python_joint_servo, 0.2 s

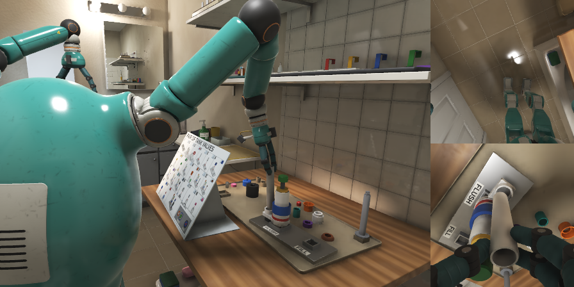R joints 29 139 -52 125 106 -56 29, 209 -561 201, -8 -26 -96, 94 -33 1, 15, tips 0 -17 144, 12 15 146, -12 14 146. L joints 116 55 -67 71 -72 115 -43, 491 193 443, 0 0 -100, 0 -100 0, 126, tips 0 75 145, 12 -74 147, -12 -74 147. Torso joints 482. Base. Camera -646 -381 463, 98 0 -21, 0 -100 1
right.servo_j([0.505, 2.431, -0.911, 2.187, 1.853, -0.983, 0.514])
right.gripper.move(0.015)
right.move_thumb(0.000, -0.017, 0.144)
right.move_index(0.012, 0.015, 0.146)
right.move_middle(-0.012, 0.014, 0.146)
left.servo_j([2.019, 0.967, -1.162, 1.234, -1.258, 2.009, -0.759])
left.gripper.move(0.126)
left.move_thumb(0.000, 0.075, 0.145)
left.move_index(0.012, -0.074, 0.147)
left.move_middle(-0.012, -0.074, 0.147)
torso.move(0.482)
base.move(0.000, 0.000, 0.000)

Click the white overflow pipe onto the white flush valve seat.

right.servo_j([0.500, 2.425, -0.902, 2.181, 1.854, -0.996, 0.515])
right.gripper.move(0.000)
right.move_thumb(0.000, 0.009, 0.131)
right.move_index(0.012, -0.006, 0.137)
right.move_middle(-0.012, -0.008, 0.136)
left.servo_j([2.019, 0.968, -1.162, 1.236, -1.258, 2.009, -0.757])
